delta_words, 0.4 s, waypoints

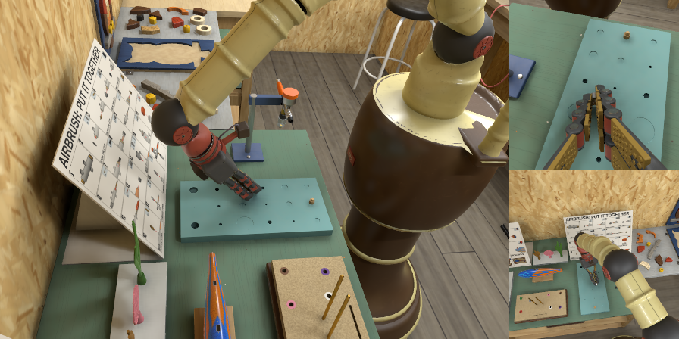R 51 663 645, 53 81 26, 42 1 -91, 5. Base. Camera 713, 7 68 73, 100 -10 0

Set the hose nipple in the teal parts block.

R right 1 open 19 B500500500
